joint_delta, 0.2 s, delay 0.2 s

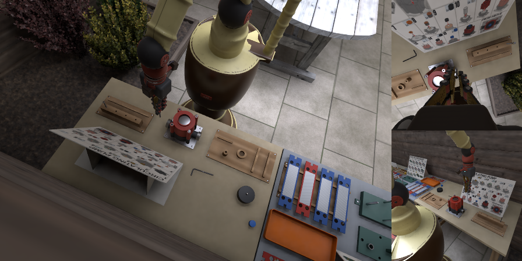R joints 15 -3 33 108 -1 41 2, 466 -118 1029, 1 -2 -100, -26 -97 2, 9. Torso joints 260. Base. Camera 827 124 1756, -41 -9 -91, -39 92 8

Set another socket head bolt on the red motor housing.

R421477501523514500615491 B500500500
